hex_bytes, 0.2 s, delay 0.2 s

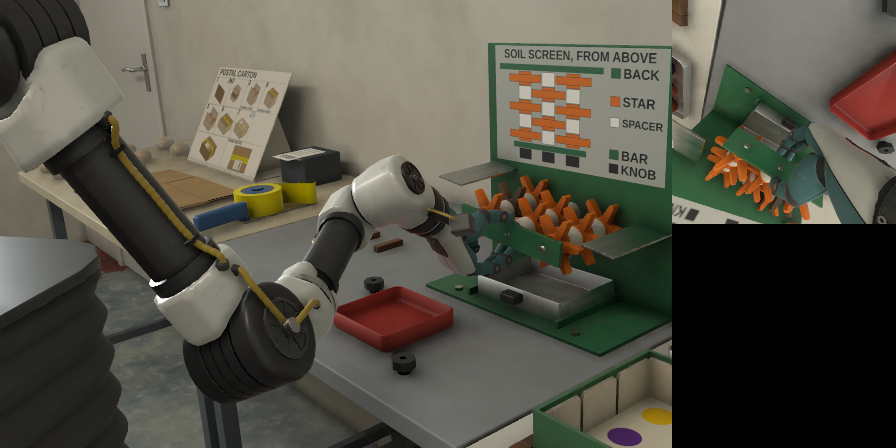R 208 355 1026, 82 1 57, -7 99 9, 31, tips 15 24 124, 24 70 126, 6 70 125, -10 40 61, -21 39 55. Base. Camera 480, -2 30 95, 100 8 0

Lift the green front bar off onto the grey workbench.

77A83E7596B39A3A42D5B80080080080080080080080080080180D7EA7FB7FF7F2800800800
